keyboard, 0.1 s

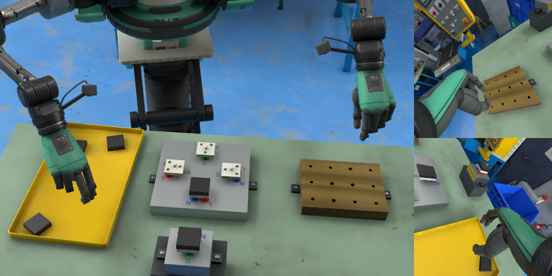R -271 885 807, 0 100 0, 55 0 -84, 55, tips 15 11 124, 23 82 125, 6 82 125, -10 40 66, -21 39 59. L 345 831 929, 1 100 1, -13 -1 99, 13, tips 15 -27 124, 15 -67 126, 7 -44 74, -10 -40 66, -21 -39 60. Base. Camera 997, 0 68 74, 100 0 0

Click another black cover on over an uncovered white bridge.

R> a22 f2 s4 q3 x1
